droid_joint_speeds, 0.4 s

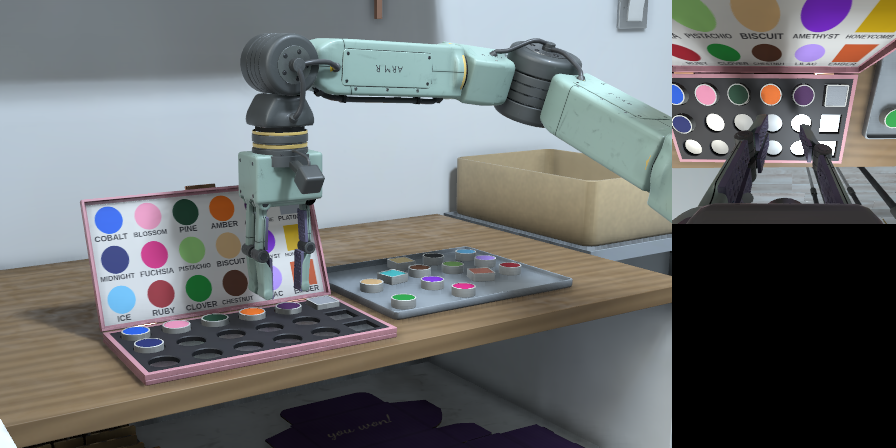R joints 11 107 -83 100 -72 93 -87, 599 329 67, 1 1 -100, -3 -100 -1, 39. Torso joints 551. Base. Camera -332 812 345, 84 -50 -20, -52 -86 -1

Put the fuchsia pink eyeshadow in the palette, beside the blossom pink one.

[0.67, -0.05, 0.18, 0.49, 0.04, 0.03, -0.15, 0.67, 0.000, 0.000, 0.000, 0.000]
